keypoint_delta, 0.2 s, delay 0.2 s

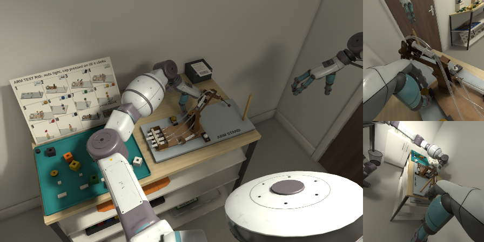R 605 792 903, -1 100 0, -100 -1 -1, 119, tips 21 -14 152, 30 130 154, 6 130 155. L 82 953 915, 4 98 -18, -98 0 -20, 23, tips 26 -32 153, 33 -76 153, 8 -76 152. Base. Camera 1015, 3 75 67, 100 -4 0

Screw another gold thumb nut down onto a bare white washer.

Rt500500500i500500500m500500500 L489500496534499492508499525t498497499i500500500m500499500 B500500500
